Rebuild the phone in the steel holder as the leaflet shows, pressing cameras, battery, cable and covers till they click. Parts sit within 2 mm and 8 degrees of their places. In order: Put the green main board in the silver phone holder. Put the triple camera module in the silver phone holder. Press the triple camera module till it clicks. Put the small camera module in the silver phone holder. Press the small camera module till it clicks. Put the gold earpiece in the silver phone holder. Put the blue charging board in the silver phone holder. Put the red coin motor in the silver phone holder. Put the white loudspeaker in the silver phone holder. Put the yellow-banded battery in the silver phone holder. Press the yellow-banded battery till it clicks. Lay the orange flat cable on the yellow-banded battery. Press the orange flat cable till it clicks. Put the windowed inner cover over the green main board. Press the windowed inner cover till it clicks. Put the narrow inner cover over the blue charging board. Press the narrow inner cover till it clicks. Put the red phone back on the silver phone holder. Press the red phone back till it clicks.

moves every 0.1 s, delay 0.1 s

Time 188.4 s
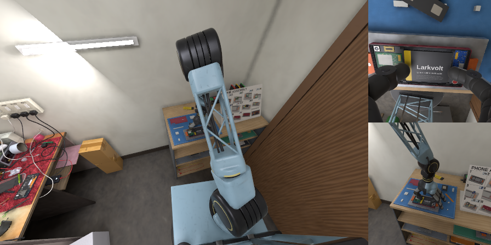C549 R533707400498600499596502529059t500457668i530613667m500539667r470605671e514540340

R500498500i500509493r500513491
Rt500501499i500510492r500514490
Ri500508494r500511492
Rt500503496i500505495m500498497r500509493
R500501500t500506492m500495493
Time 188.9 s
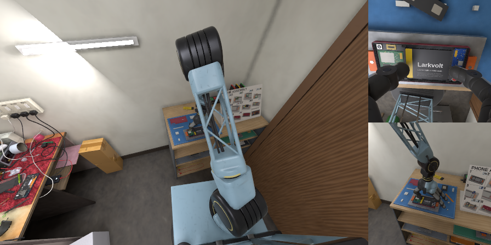C549 R533705400498600499596502529062t500456669i530622659m500542670r470619662e514540339

R499503500m500495492
R499504500500501499500m500495493
R499504500t500501497m500497496
R498505499500500499500t500500498
R498505499t500501498
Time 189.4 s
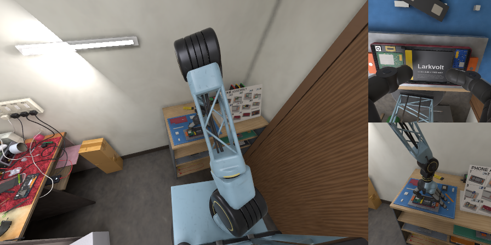C549 R532707400499600499596501528048t500463659i530619662m500534660r470625657e513541340

R498505500501500499500t500501502m500498499
R499504500501500499500t500503503i500503498m500492497r500496503
R499504500t500501500i500505495m500500501r500500499
R500504500i500505496m500502501r500501499
R500505500
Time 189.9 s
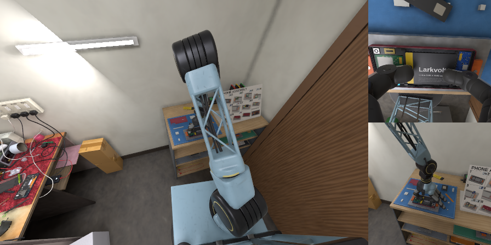C549 R532709400501600499596500528042t500465660i530621660m500529659r470622659e511542341

R500506500t500500499
R500507500
R500509500
hold
R501507500t500499501m500502502
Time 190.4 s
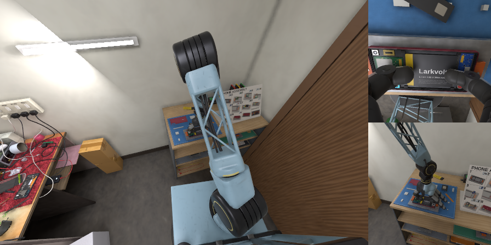C549 R531710400500600500596500528045t500465656i530624657m500533658r470625657e512543342

R501504500m500502503
R501501500
R501498500t500500502
R501494500t500500502m500503503
R501488498t500500501
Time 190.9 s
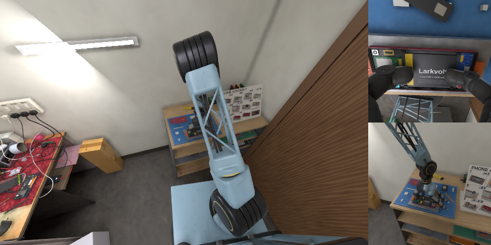C549 R532710400500600499596500528046t500464657i530624657m500533660r470625657e512543341

R501484496m500500499
R501489496m500499499
hold
R500500500
hold
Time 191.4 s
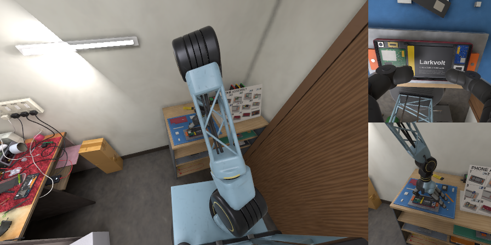C549 R532705399500600500596500528047t500464658i530624657m500534661r470625657e512539338

hold
hold
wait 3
R500496500
R500491500t500497503m500503503
R500486500t500494508m500506508
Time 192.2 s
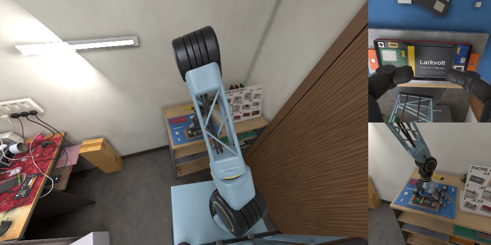C549 R532704399500600500596500528047t500464658i530624657m500534661r470625657e512538336

R501484500500499500500t500492512m500508513
R503488504499492499500t500491513m500507512
R507495509498484499500m500505508
R511500515497473499500
R515501519497464498500
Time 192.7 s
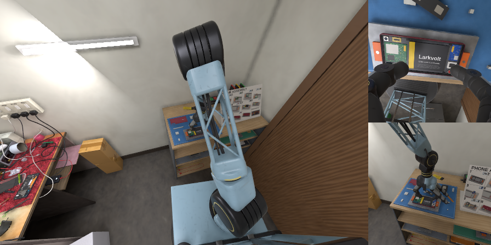C549 R534698401502600498590499544070t500452674i530624657m500545676r470625657e515537336

R517500520498460498500
R517500520498460498500
R517500520498460497500e513506511
R516499521499460496500
R515499521499459496500
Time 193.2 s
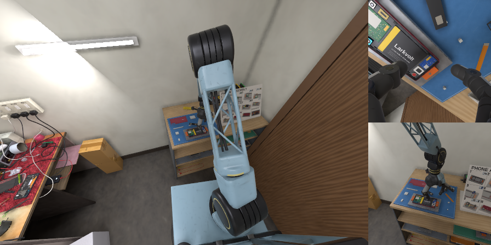C549 R542699412508600497537500593070t500452675i530624657m500546676r470625657e523540343

R517499520500460496500
R518500520500460496500
R516500519500460496500
R516500520501460497500
R517500519502460497500
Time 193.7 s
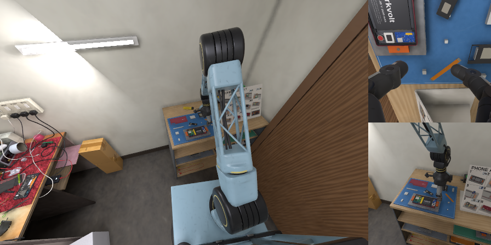C549 R550698422514599503471501596070t500453674i530624657m500546676r470625657e531540346

R518500519503459497500
R517500518503461497500
R513505514502470498500
R509512510502481499500
R504517505501491500500
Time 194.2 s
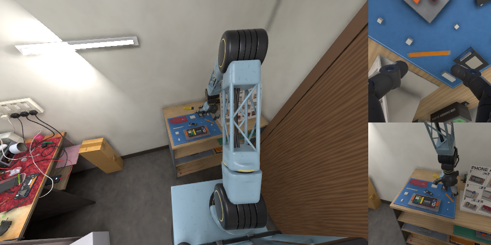C549 R559700432511598516415501552070t500453674i530624657m500546676r470625657e549542349

R501518501501497500500
R500515500
R499510499
R500505500
hold
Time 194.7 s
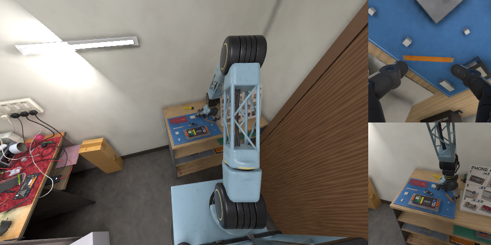C549 R559707433510598518412500547070t500453674i530624657m500546676r470625657e549545353

hold
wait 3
R500505500499500500500
R500510500
R500511500
R500507500
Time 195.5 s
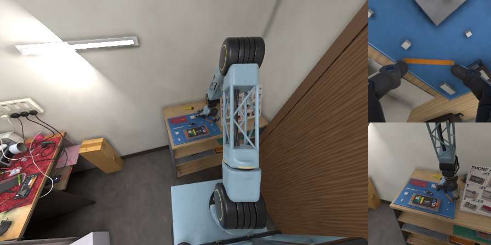C549 R559709433510598517412501548070t500453674i530624657m500546676r470625657e549547354

hold
Rt500501497m500498497
R500503500t500505493m500495493
Rt500505493m500495493
Rt500502501m500496501r500499501
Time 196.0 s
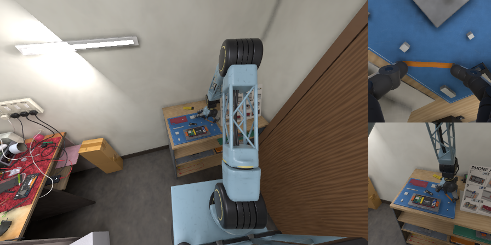C549 R559711433510598517412501548069t500452672i530624657m500545674r470625657e549548355

Rt500503503i500496503m500494503r500494505
Ri500494505r500493506
Rt500505498i500493506m500493497r500493506
Ri500492506r500492506
R500500500
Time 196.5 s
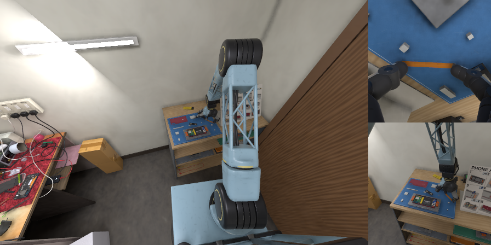C549 R559711433510598517412501548069t500453672i530619661m500545674r470619662e549548356

R500497500
R500492500i500497502r500497502
R500488500
R500481499
R499476498500499500500
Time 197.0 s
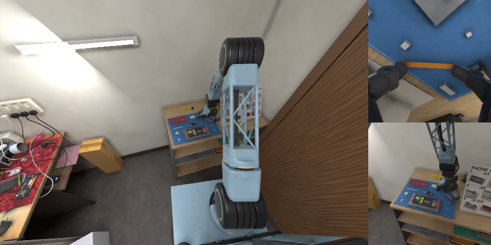C549 R559709433510598517412501548070t500452671i530612667m500546672r470612667e549546354

R493478493500495500500
R486485486499489500500
R475493476499481500500
R468498469500476500500
R464500464500473500500
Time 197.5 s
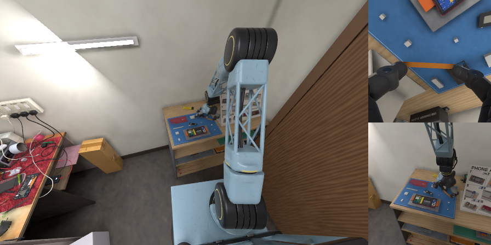C549 R553700427507598518406501533070t500452671i530612667m500546672r470611667e551538346

R463500464500472501500
R463500465500472501500
R466501467500474501500
R472506474499479500500
R482511482499486500500
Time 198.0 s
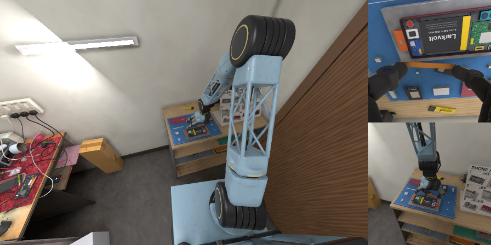C549 R534700409497598520401500484070t500452671i530612667m500546672r470611667e553532338

R491512492
R498510497500498501500
R500505500
hold
hold
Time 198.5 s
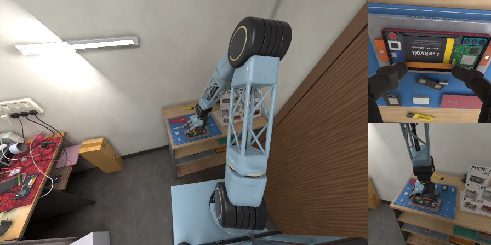C549 R530704404494598519404500471070t500452671i530612667m500546672r470611667e552533340

hold
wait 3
R501502500
R501503500
R501503500
hold
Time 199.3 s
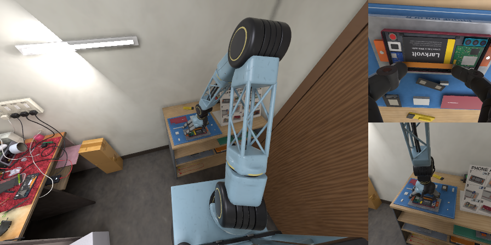C549 R530705404494598519404500471070t500452671i530612667m500546672r470611667e552534341

hold
hold
R500499500t500503500m500496500
R500498500t500499500m500499500
R500495500t500499501m500501501
R500492500t500499502m500501502
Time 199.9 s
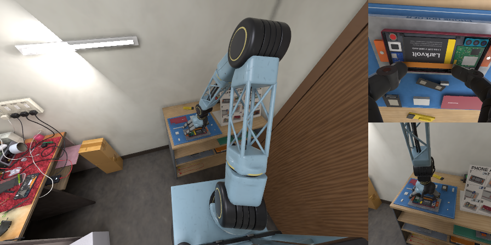C549 R530705404494598519404500471070t500452671i530612667m500546672r470611667e552534341

R500494500t500498504i500502498m500503504r500502498
Rt500499504i500507495m500501505r500508495
Rt500500503i500510493r500510492
Ri500509493m500498502r500509493
R500500500499501500500t500504497i500507494m500496497r500507494
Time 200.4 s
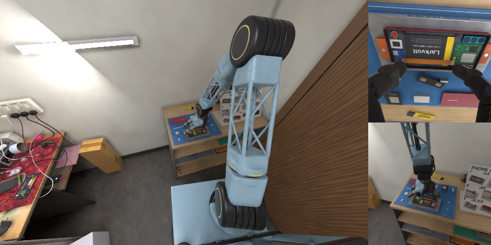C549 R530703404494598519404500471074t500450675i530622660m500548678r470620661e553533339

R500501500498501499500t500507491m500493491
R500503501496500499500t500510487m500491487
R500504501495500499500t500510486m500490486
R501504501495500499500t500511494i500502498m500491499r500498502
R501503501496500499500t500496504i500503497m500501500r500501500
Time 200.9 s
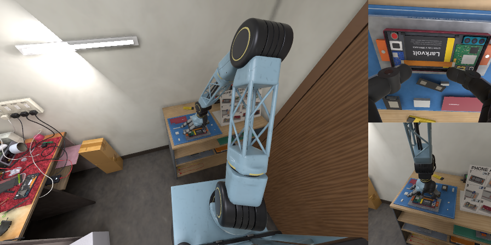C549 R530704404496599514404500472050t500462662i530622660m500535663r470624657e554534341

R500503501496500499500t500497502m500500497
R501504501495500499500t500497498m500500494
R501505501495500499500t500502494
R501505501495500499500t500508497i500502498m500490497r500498501e498507509
R500505501495500499500t500500498i500504496m500500499r500501499e497507509
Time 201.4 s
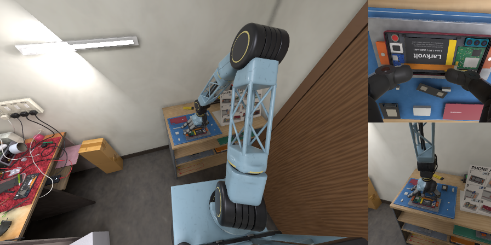C549 R530706404498600505404499471047t500463660i530621661m500533660r470624658e556538345

R500505501495500499500t500501500i500504496m500497499r500501499e499508509
R501505501496500499500t500498499m500505500e501507507
R501504501498500499500m500503501r500504496e501506506
R500505500
R500505500
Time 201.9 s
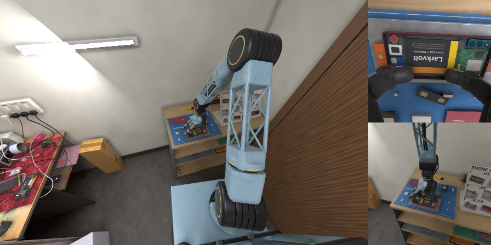C549 R531709405500600499404499471045t500464658i530620661m500533660r470622659e556541349

R500505500r500504496
R500507500
R500508500
Rr500503497
Rt500501502m500498501r500502498
R500504500t500503501i500502498m500494500r500499500
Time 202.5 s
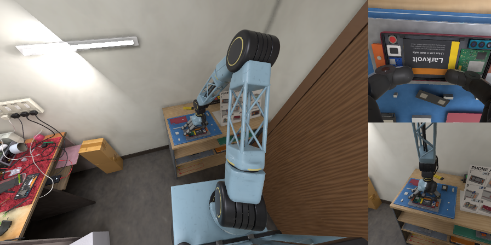C549 R530710405500600499404499472046t500464657i530620661m500533659r470622660e555542350

R500501500t500506500i500497502m500491498r500496503
R500498500t500506499i500494505m500491498r500493505
R499495499t500499501i500503497m500504502r500504497
R500490500i500508494m500508503
R501489500i500507494
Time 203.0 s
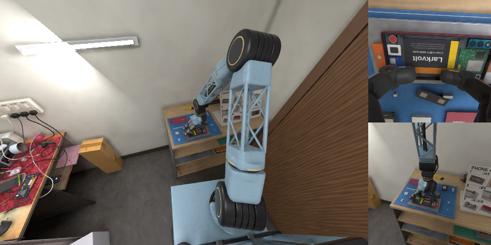C549 R530709405500600499404499472037t500467657i530615665m500528659r470614666e556541348

Rr500505496
Ri500505496r500505496
Ri500508493r500505496
hold
Ri500504496
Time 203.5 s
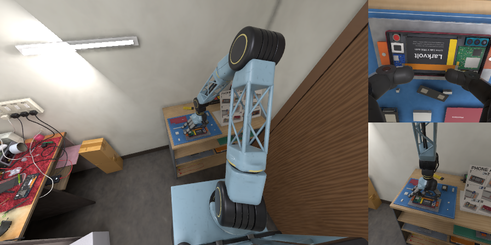C549 R531707405500600499404499472046t500464658i530622659m500533660r470623659e556540348

hold
hold
R500496500i500504496
R501492502i500505496
R503488510498500499500
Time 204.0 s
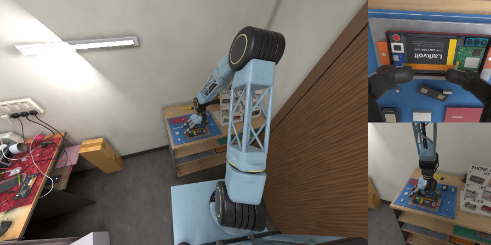C549 R530706405500600499404499472046t500464658i530621661m500533660r470625657e556540347

R506488522495500499500i500503497
R510492539492500498500
R514497551489500497500
R514501554488500497500
R514502552489500497500
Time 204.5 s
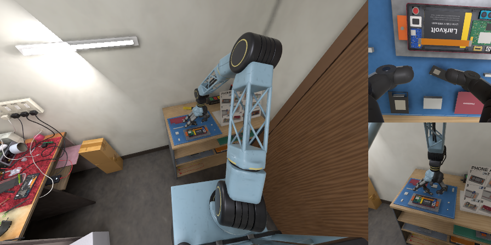C549 R535701422503599486404499471046t500464658i530625657m500533660r470625657e560551358

R513501549491500497500
R512501546491500496500
R510503541492500496500
R508508533494500497500
R506513522496500498500
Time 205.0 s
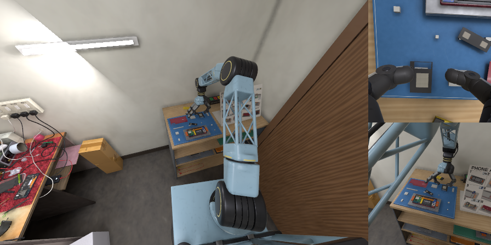C549 R541702444508595470404499472046t500464658i530625656m500533660r470625657e559571372

R503518511
R501519503
R500514500
R500509499
hold
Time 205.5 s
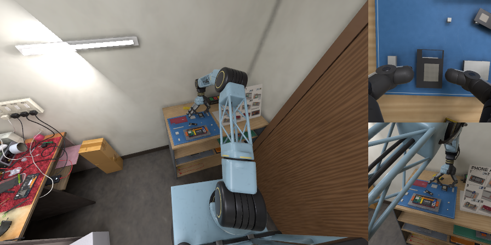C549 R542709450509594466404499472046t500464658i530625656m500533660r470625657e558583378

R500501500
hold
hold
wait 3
R500504500
R499508500499500501500
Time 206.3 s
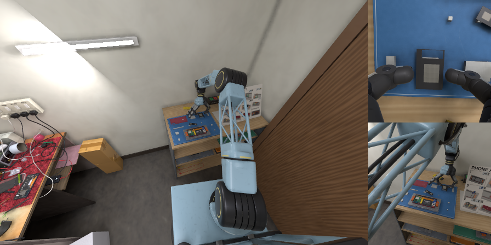C549 R542711450509594467404499472046t500464658i530625656m500533660r470625657e557583378

R499508500
R500504500
hold
Rm500498500
Rt500503500m500495500
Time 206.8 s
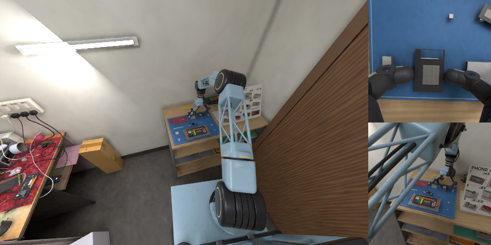C549 R542713450509594466404498472046t500464658i530625656m500533660r470625657e558585379

R500500500
Rt500503500m500495500
Rt500505500m500495500
Rt500502500m500499500
Rt500502499i500497503m500497498r500498502
Ri500494506m500497498r500495504
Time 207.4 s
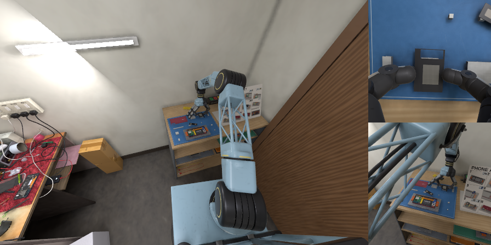C549 R542713450509594466404498472038t500467658i530625656m500529661r470625657e558585379

Rt500502499i500493506m500496498
Ri500496503r500496504
Ri500499501r500494505
hold
Rr500496503
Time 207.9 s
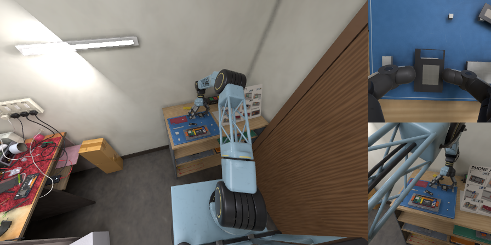C549 R542713450508594466404498472038t500467658i530616665m500529660r470620662e558585379

hold
R501499500
R501497500r500496503
R500493500
R500488500r500496503
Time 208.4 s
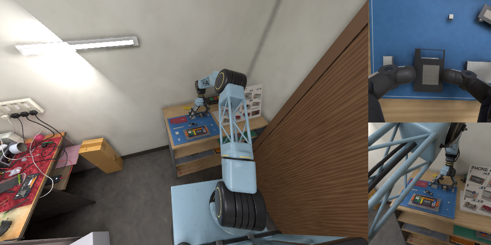C549 R542712450508594466404498472038t500467658i530618663m500529660r470616664e558585379

R500480500
R500475499
R500475499
R499479498
R496488492
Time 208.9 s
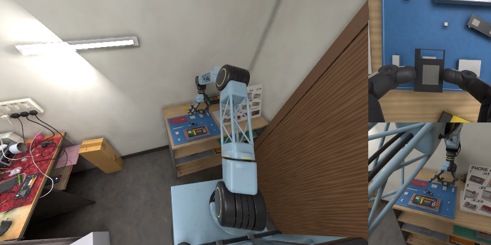C549 R542701450509594466404498472038t500467658i530618663m500529660r470614666e558578375

R491496483
R485499471
R481500461
R479499456
R478499456
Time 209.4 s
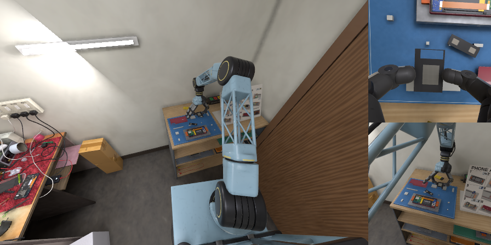C549 R535700436509594466404499472038t500467658i530618663m500529660r470614666e557568371

R478500456
R478500456
R478500456
R478499457
R478500457
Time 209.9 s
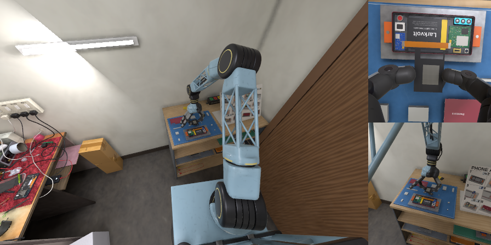C549 R524700413509594466404499472038t500467658i530618663m500529660r470614666e553555361

R479500458500500500500
R484504467
R490508479
R496513490
R498517497
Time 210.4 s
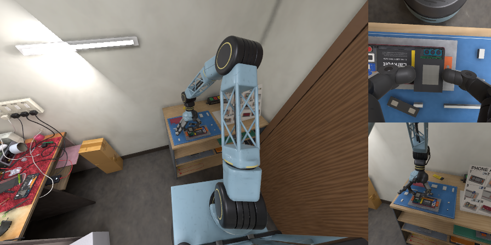C549 R516703396509594467404499472038t500467658i530618663m500529660r470614666e548548356

R500515500
R500511501
hold
hold
hold
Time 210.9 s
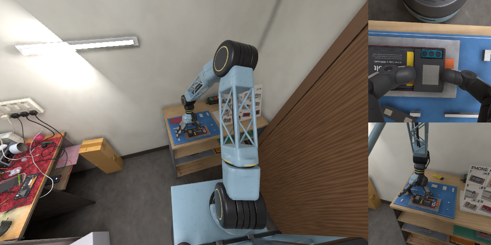C549 R516708396509594466404499472038t500467658i530618663m500529660r470614666e547551358

R501500500
hold
R501500500
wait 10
R499501500500499500500
R499502499
R500502499
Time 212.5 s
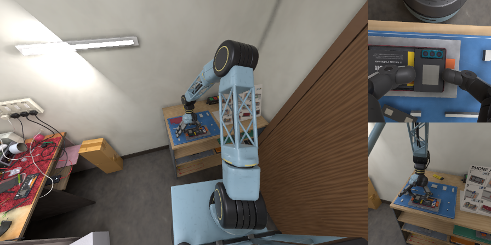C549 R516708396509594466404499471038t500467658i530618663m500529660r470614666e547551358

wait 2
R500500500
Rm500497499
Rt500501500m500499500
Rt500499500m500501500
hold
Rt500498500m500502500
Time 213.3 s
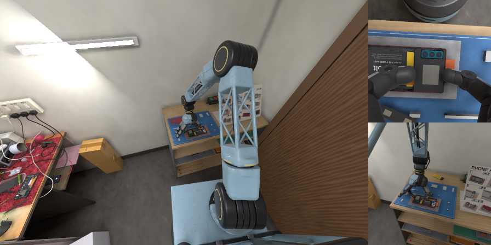C549 R516708395509594466404499471039t500467658i530618663m500529660r470614666e547551359

Ri500503498m500503500r500505496
Rt500499500i500504496m500502500r500508494
Ri500505495r500509493
Rr500506495
R500497500i500503497r500503497
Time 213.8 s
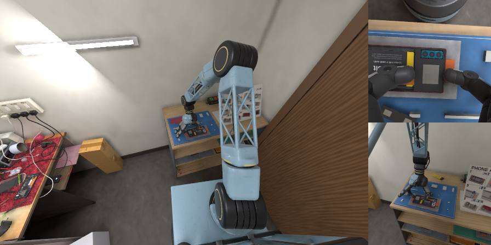C549 R516708395509594466404499471043t500466658i530619662m500532660r470621660e547551359

R500494500
R500494500i500503497r500503497
Ri500504497r500505496
hold
Rr500503497
